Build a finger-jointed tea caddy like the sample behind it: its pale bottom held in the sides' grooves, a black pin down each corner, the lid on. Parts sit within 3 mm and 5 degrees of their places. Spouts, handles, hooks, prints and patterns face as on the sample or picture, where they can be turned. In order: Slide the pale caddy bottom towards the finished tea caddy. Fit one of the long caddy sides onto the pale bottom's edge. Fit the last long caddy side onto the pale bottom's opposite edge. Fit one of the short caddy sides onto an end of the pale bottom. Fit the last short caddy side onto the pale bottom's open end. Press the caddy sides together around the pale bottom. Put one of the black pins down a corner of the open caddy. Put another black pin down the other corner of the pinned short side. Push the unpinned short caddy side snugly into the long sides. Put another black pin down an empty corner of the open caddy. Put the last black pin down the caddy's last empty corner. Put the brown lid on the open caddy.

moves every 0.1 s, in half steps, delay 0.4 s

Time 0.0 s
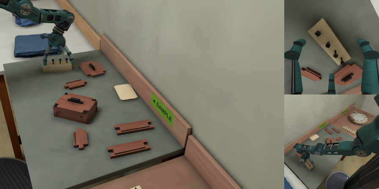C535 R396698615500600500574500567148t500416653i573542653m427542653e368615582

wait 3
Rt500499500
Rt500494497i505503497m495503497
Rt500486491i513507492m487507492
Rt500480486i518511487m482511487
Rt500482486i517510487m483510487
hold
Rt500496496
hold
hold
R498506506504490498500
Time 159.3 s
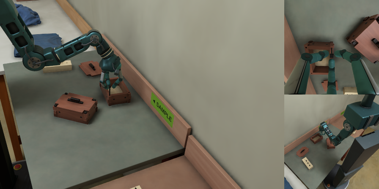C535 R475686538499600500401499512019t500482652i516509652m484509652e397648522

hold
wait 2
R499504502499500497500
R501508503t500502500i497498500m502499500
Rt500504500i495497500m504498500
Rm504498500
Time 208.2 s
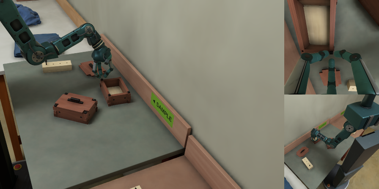C535 R462693571500600500401500513022t500480652i517510652m483510652e393648533

R462494518500486500500
R431492534500474500500
R403490547500466500500
R386494555500460500500
R381498559500458500500
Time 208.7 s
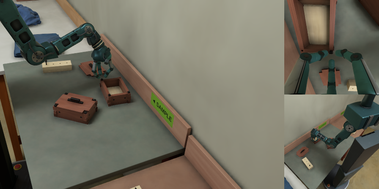C535 R460693572500600500401500511024t500480652i518510653m483510652e391649532

R378502559501456503500
R380502560501456503500
R379502562501456503500
R377500561501456503500
R377500561501456503500
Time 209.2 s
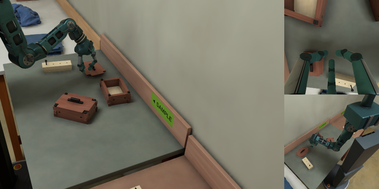C535 R433692585501600499403501478024t500480652i518510653m483510652e379652528

R378500559502456501500
R384502558502458501500
R393506555501462503500
R418506542501470503500
R447504527501480503500
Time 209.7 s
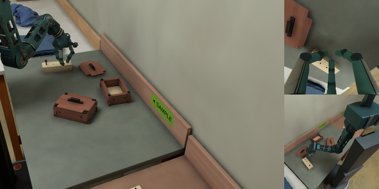C535 R401692601501600500419500441024t500480652i518510653m483510652e373652529

R474502514
R492500505500498500500
hold
R500500500
hold
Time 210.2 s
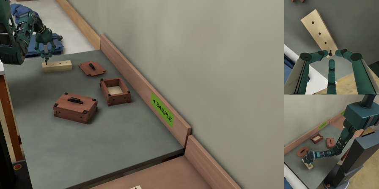C535 R379693612500600500438500422024t500480652i518510653m483510652e370651534

hold
hold
R500508500
R499516502502498501500
R499522502
R500524500
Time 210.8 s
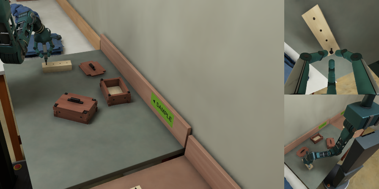C535 R379693612500600500438500422024t500480652i518510653m483510652e370651534

R500520500
R500514500
R500506500
hold
hold
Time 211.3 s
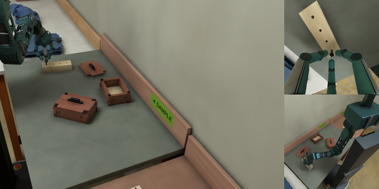C535 R379698612500600500438500421024t500480652i518510653m483510652e370651533

R500500500t500505500i496497500m504498500
hold
Rt500505500i495497500m504498500
Rt500505500i495497500m504498500
Rt500504500m504498500
Rt500503498i495497497m505497497
